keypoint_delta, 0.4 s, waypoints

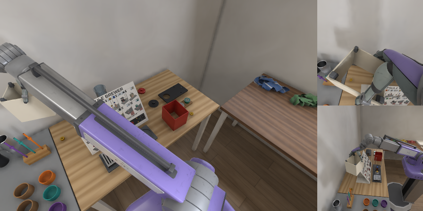R -540 442 471, -25 95 -17, -31 9 95, 93, tips 14 -22 117, 21 109 115, 4 108 121, -12 115 114, -29 114 89. Base. Camera 894, 0 75 66, 100 0 0

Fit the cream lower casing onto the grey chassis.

R500500500499500504502499496t495527507i500486504m501488502r501496502l501496504 B481465500
